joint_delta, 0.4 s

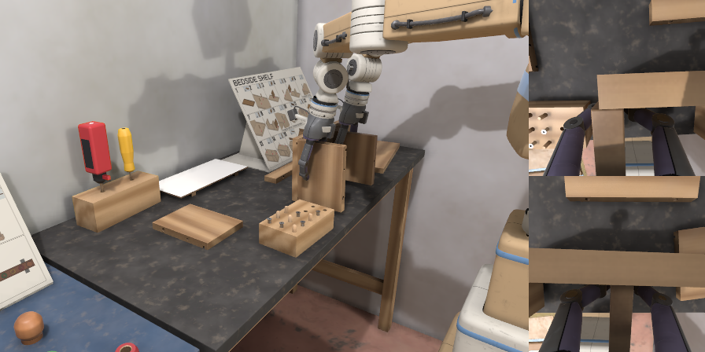R joints 89 -4 -110 50 -68 2 -124, 509 -96 87, 17 0 -99, 1 -100 0, 8, tips 0 -11 145, 0 14 145. L joints 85 -7 -99 43 -74 -6 -129, 507 83 87, 17 0 -99, 1 -100 0, 8, tips 0 12 145, 0 -13 146. Torso joints 528. Base. Camera 47 887 430, 56 -75 -36, -80 -59 0

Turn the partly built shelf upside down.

R532580534738506326630492t500537472i500449456 L516587530754495347642492t500462472i500552454 B500500500
